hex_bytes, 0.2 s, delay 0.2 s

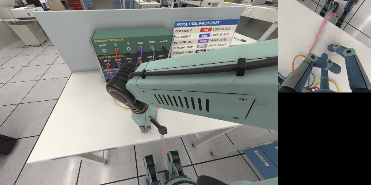R 47 391 167, 29 96 4, -94 30 -14, 26, tips 0 28 102, 15 8 146, -15 8 147. Base. Head -9 49. Camera 1276, 0 75 66, 100 0 0

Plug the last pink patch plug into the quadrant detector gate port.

7F381684E7E87E5816D19800800800800800800800800800800800800800800
